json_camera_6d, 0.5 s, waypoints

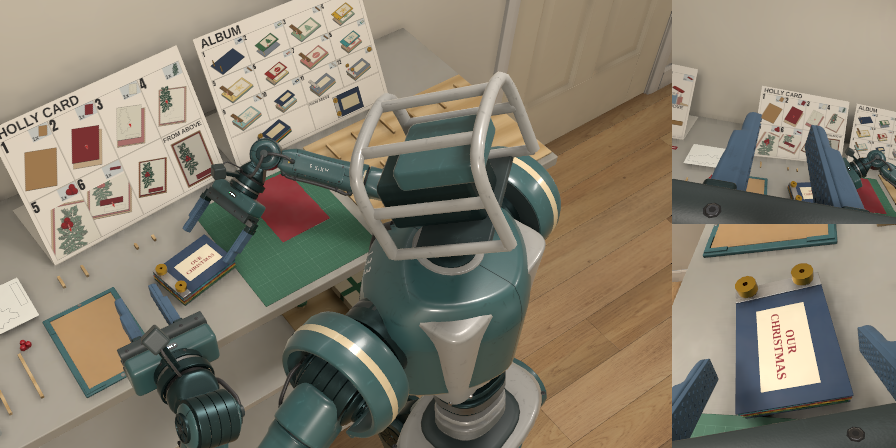R -253 35 1836, -56 83 6, -73 -52 44, 110. L -253 101 1186, -51 -60 61, 86 -39 34, 36. Base. Camera 2287, 1 -66 -75
{"right": {"position": [-0.253, 0.035, 1.836], "rotation": [-0.396, -0.205, -0.895, -0.730, -0.521, 0.442], "gripper": 0.110}, "left": {"position": [-0.253, 0.101, 1.186], "rotation": [-0.038, -0.698, -0.715, 0.857, -0.391, 0.337], "gripper": 0.036}, "base": [0.000, 0.000, 0.000]}

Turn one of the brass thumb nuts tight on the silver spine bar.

{"right": {"position": [-0.253, 0.045, 1.847], "rotation": [-0.396, -0.205, -0.895, -0.731, -0.520, 0.442], "gripper": 0.110}, "left": {"position": [-0.253, 0.101, 1.186], "rotation": [-0.038, -0.698, -0.715, 0.856, -0.392, 0.337], "gripper": 0.036}, "base": [0.000, 0.000, 0.000]}
